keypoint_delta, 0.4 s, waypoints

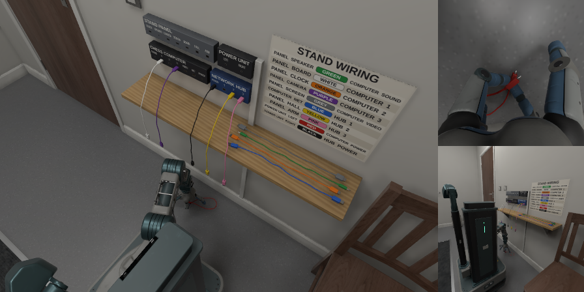R -189 1651 820, 0 100 1, 4 -1 100, 6, tips 0 -15 153, 100 0 155, 0 10 152, -97 0 156. Base. Camera 1693, 0 80 61, 100 0 0

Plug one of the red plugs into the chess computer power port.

R509459445496500505505500492t500515491i498500501m500478485r500500500 B500500500
